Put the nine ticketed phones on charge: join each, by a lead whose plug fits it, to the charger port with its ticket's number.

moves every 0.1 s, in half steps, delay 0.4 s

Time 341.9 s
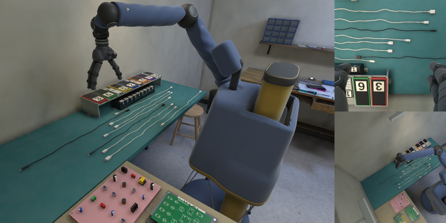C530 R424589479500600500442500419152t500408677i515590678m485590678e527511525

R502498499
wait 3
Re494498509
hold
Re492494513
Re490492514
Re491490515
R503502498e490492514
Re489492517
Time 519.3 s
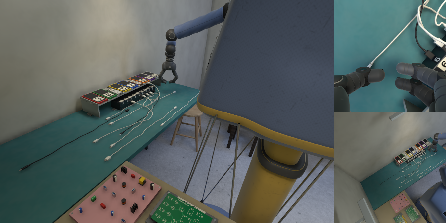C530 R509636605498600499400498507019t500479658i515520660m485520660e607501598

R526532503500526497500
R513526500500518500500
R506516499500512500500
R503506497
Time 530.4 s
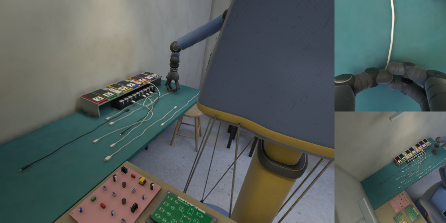C530 R518656612499600502430498572000t500493656i515504659m485504659e609509598

Rm500496498
Rt500505497i500496497m500495497
Ri500495497
R501496496
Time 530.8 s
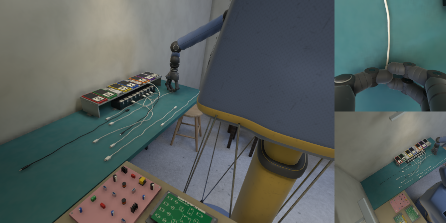C530 R518656612498600502435497576000t500493657i515504659m485505659e609510598

R505492491506498505500t500502499i500499499m500499499
R509490486514496511500t500496501i500505500m500504500
R511492486515496513500t500492502i500509501m500508501
R509498489511496512500m500508501
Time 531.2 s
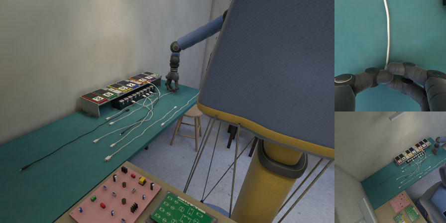C530 R518656612498600502435497576000t500494656i515504659m485504659e609510598

R505504491497498497500
R502508494484500484500i500502501e447502508
R497512497477500478500t500498501
R498514499477500478500
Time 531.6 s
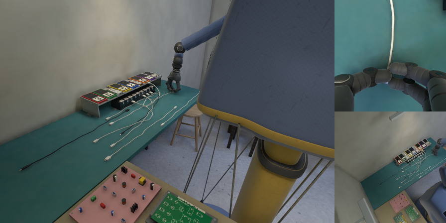C530 R519655610491599511434486573000t500489657i515510659m485509659e617509597

R503512497489500491500t500496504
R504508495503500503500t500495505
R507506495506500505500t500497504i500498499m500497499
Rt500499503i500497498m500496498
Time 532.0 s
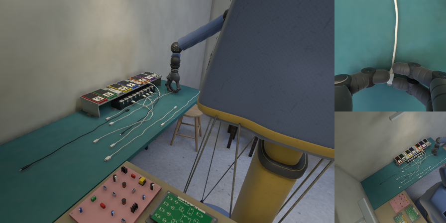C530 R519657609503600497432504574003t500489654i515513660m485515661e606510598

Ri500496498
Rt500500503m500495498
Ri500496498
Rt500499503i500496498m500495498
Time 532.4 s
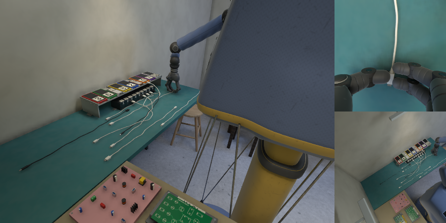C530 R520657609501600499432501574003t500489654i515513660m485515660e607510598

R504506495t500499503
hold
hold
R504506495497500497500t500498504i500497499m500496499
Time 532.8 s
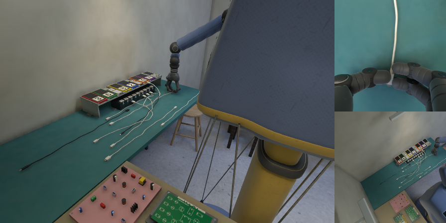C530 R519658609501600499432501574000t500490653i515512660m485514660e607510598

R505504494494500495500t500496504i500499499m500498499
R505506494498500499500t500494505i500502500m500500501
R504506493503500503500t500493505i500503500m500501500
R506506492505500504500t500492507
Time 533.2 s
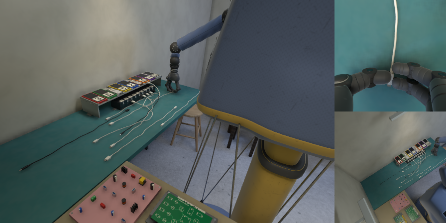C530 R519658609502600498432502574000t500490653i515512660m485514660e607510598

R505506494505500504500t500491507
Rt500490508
Rt500490509
Rt500490509
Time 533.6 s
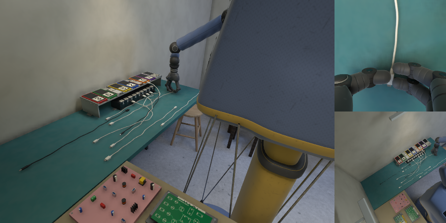C530 R519658609501600499432502574002t500489653i515514660m485515660e607510598

Rt500492507
Rt500498503i500498499m500498499
Rt500502500i500500501m500499500
Rt500503500i500500501
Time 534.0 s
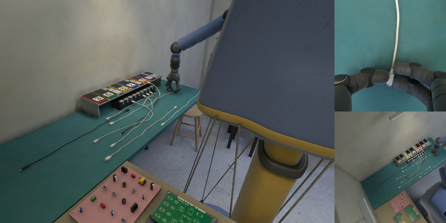C530 R520657609500600501432500574006t500487654i515515660m485516660e609510598

R501500498502500501500t500502500i500499500
R501498496511504509500t500503498i500498499m500498499
R501496493517506517500t500504498i500497499m500497499
R502494491519504518500
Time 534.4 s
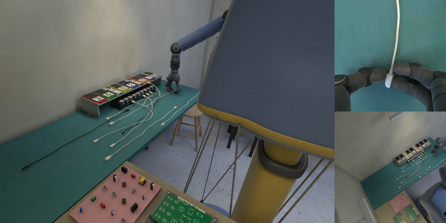C530 R520658609500600500432500574010t500482658i515514660m485515659e609510598

R502494494517502517500t500502500
R501496493512502510500
R501496496505500504500t500501500i500499499m500498499
Rt500500501i500499500
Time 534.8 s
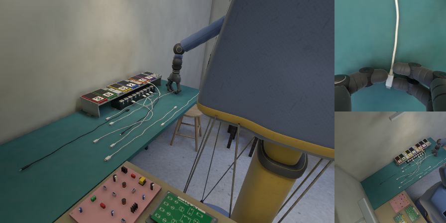C530 R520658608493599508435489575007t500485657i515513659m485514660e614510597

Rm500499500
Rm500498500
Rt500502500i500498499m500497499
Ri500497499
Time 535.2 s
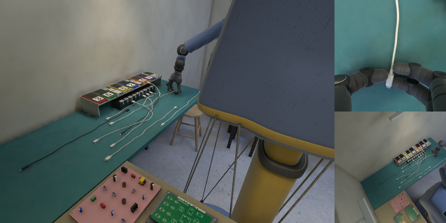C530 R520658608487598515436480574007t500484657i515514660m485514660e620510596

hold
hold
hold
R500500500492500494500t500505498i500496498m500495498
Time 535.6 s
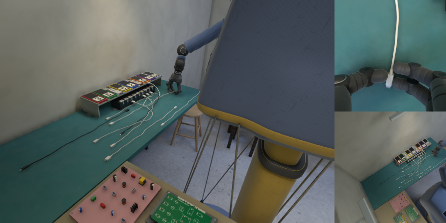C530 R520657608487598515436480574007t500484658i515514660m485514660e620510596

R499502502485500487500t500508496i500493496m500493496e452502507
R496504502483500483500t500509496i500492496m500492496
R496502502484500484500m500492496
R497500500489500491500
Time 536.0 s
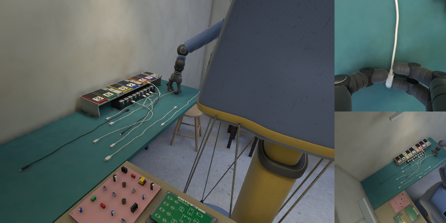C530 R520658608488598514436481574006t500485658i515513660m485514660e620510596

hold
hold
R499494494501496498500
R496488489500490497500
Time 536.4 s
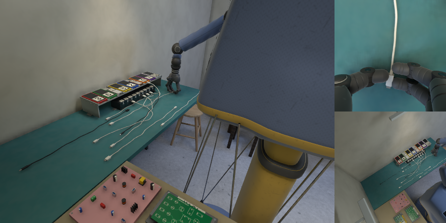C530 R520658608498600502435498576004t500486657i515512659m485513659e610510597

R492474485498482499500
R490462484498474499500
R489452485497464497500
R485448487497456497500
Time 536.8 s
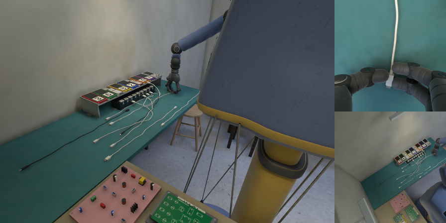C530 R519658608499600501432499573004t500486657i515512660m485514660e609510598

R482444488498450496500e482478503
R481444492498446496500e476476504
R478446495498442496500e476476504
R478448495499442494500e468480504
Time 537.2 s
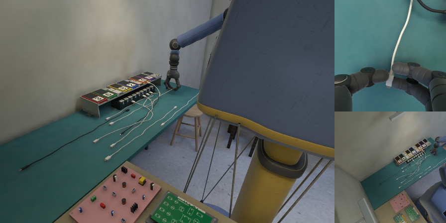C530 R517650605500600500417500556004t500486657i515512660m485514660e610507598

R478448495499442494500e472480503
R477448496499442494500e466482503
R476452498499442494500e463482503
R470456499499442494500e459482502
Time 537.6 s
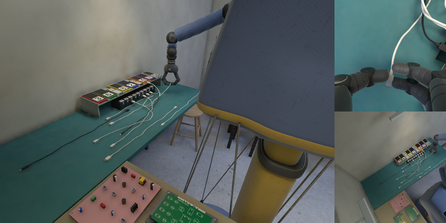C530 R512637604503600500401503511004t500486657i515512660m485514660e605501599

R463462501501442496500e455480501
R456468506504442495500
R452486507504444495500
R451504512503444497500
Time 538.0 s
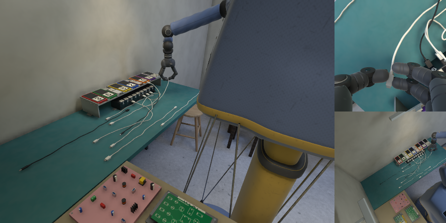C530 R506627604507600501406507467004t500486657i515512660m485514660e599496599

R456520513503446497500
R464530512503454497500
R475532508504462498500e463512498
R485532503503470500500e473508501
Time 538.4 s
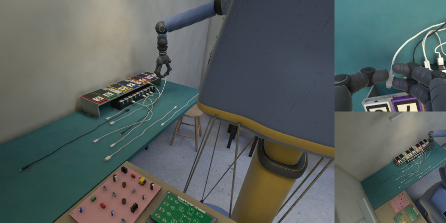C530 R497624606508600506426510434004t500486657i515512660m485514660e590493599

R490522502502480501500
R494514501502488501500
R498506499502494501500
hold
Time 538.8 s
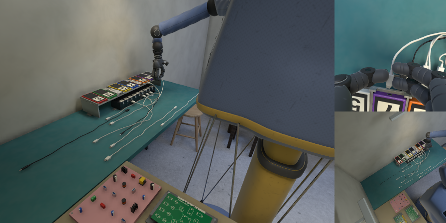C530 R489632609508599510454513412004t500486657i515512660m485514660e578495598

R501496496
hold
hold
hold
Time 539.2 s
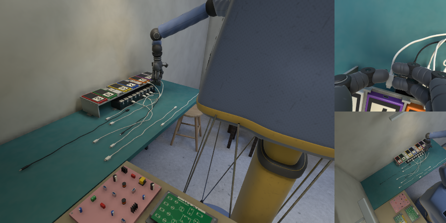C530 R488634610507599511460513409004t500486657i515512660m485514660e577496598

R497496500500498500500t500510495i500491495m500490495
R496494502499498502500
R493494505496498502500m500489495
R491494508i500490495
R488494508499500502500
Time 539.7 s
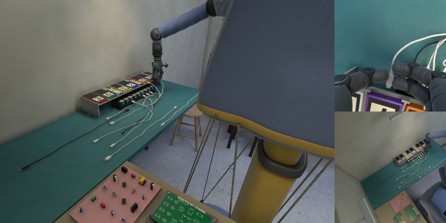C530 R488634610506599511460513409004t500487657i515512660m485514660e577496598

R488494505499500502500t500510494m500489494
R492498504499498502500
R493500502
R496500502
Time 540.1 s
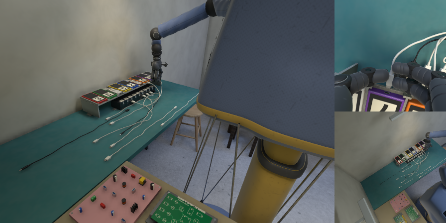C530 R486634611505599509461511409003t500487657i515512660m485513661e577496598

R496500502
R497500500
R497500497499500502500t500508496i500493496m500491495
R498496499492500506500t500507497m500492496
